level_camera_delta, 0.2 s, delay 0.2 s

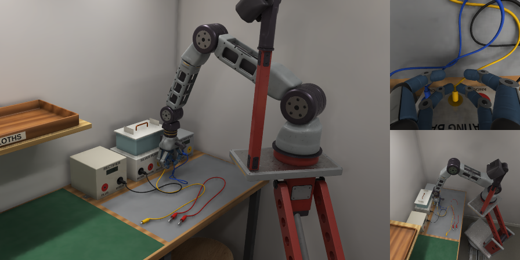R -82 812 1687, -4 100 3, -63 0 -78, 30, tips 18 -23 131, 18 23 131, -18 8 145, -18 -9 145. Base. Camera 861, 2 35 94, 100 -5 0

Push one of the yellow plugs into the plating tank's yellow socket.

R491499507500500501499t500500500i500500500m500483491r500517492 B500500500
